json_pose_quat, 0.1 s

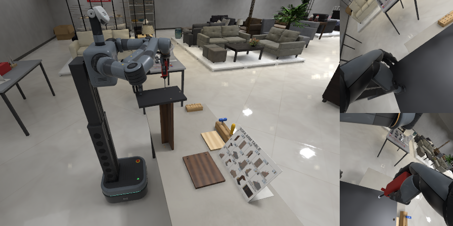R 459 -41 1364, 0 -1 -100, 16 99 -1, 35, tips 16 21 123, 26 72 124, 6 74 124, -14 66 121. L 269 -73 1206, 4 -23 -97, 15 -96 23, 68, tips 17 -6 124, 28 -91 124, 6 -91 125, -17 -91 121. Base. Camera 319 -1262 1799, 12 82 -56, 99 -16 -1
{"right": {"position": [0.459, -0.041, 1.364], "rotation": [0.002, -0.079, -0.997, 0.004], "gripper": 0.035, "thumb": [0.016, 0.021, 0.123], "index": [0.026, 0.072, 0.124], "middle": [0.006, 0.074, 0.124], "ring": [-0.014, 0.066, 0.121]}, "left": {"position": [0.269, -0.073, 1.206], "rotation": [0.117, 0.990, 0.078, 0.013], "gripper": 0.068, "thumb": [0.017, -0.006, 0.124], "index": [0.028, -0.091, 0.124], "middle": [0.006, -0.091, 0.125], "ring": [-0.017, -0.091, 0.121]}, "base": [0.000, 0.000, 0.000]}

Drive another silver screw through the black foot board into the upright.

{"right": {"position": [0.461, -0.043, 1.357], "rotation": [0.006, -0.096, -0.995, 0.001], "gripper": 0.020, "thumb": [0.031, 0.069, 0.100], "index": [0.024, 0.044, 0.114], "middle": [0.006, 0.055, 0.117], "ring": [-0.016, 0.064, 0.120]}, "left": {"position": [0.270, -0.075, 1.205], "rotation": [0.117, 0.990, 0.079, 0.013], "gripper": 0.067, "index": [0.028, -0.089, 0.125], "middle": [0.006, -0.089, 0.125], "ring": [-0.017, -0.090, 0.121]}}
